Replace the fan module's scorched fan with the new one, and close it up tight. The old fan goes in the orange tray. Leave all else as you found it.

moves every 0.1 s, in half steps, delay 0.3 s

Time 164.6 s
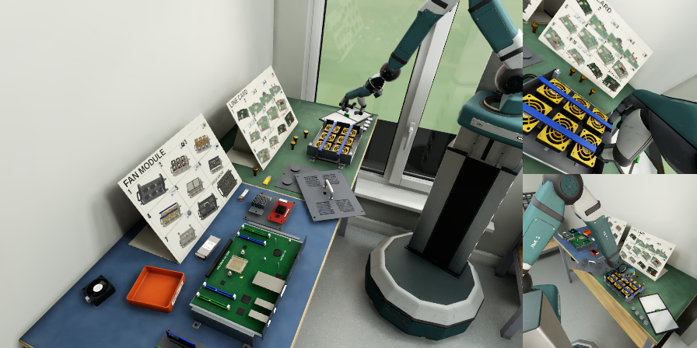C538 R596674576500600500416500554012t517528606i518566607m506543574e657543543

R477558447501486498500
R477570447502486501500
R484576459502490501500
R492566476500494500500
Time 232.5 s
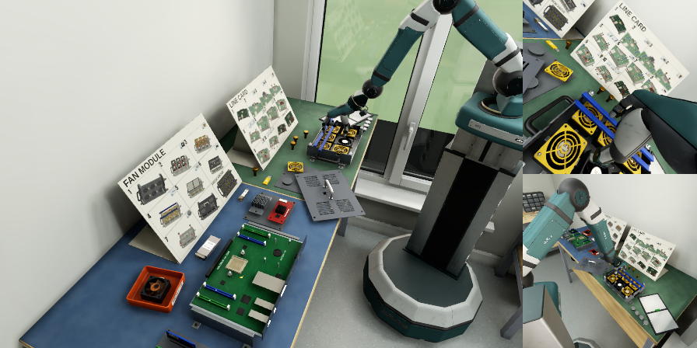C538 R572685554500600499407500536045t515506624i515588625m507543574e637555532

R414500429502482501500
R414502429502482501500
R417508433501484503500
R431532444501488503500
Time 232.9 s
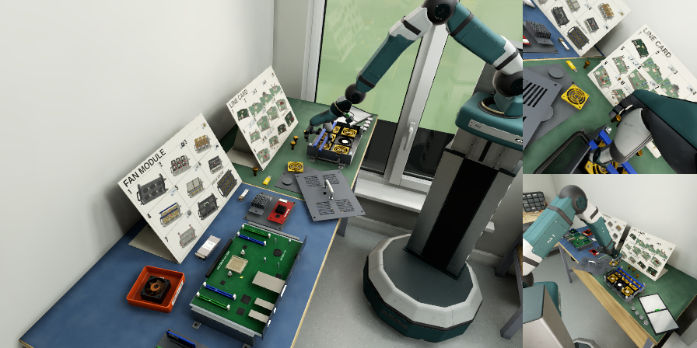C538 R553685539500600501402500520045t515506624i515588625m507543574e631562524

R449556459501490503500
R473560478
R493548492
R501526498
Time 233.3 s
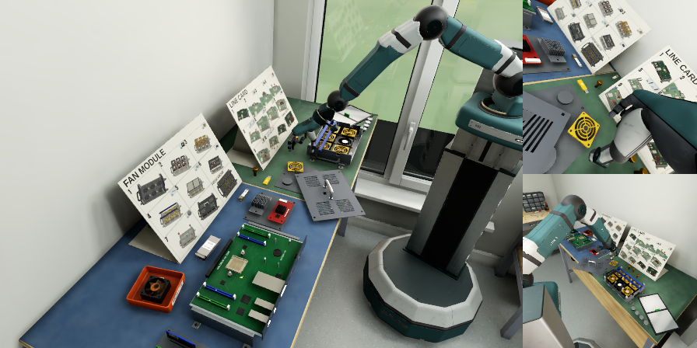C538 R536690526500600502400500510045t515506624i515588625m507543574e623574519

hold
hold
R500502500
R502510501
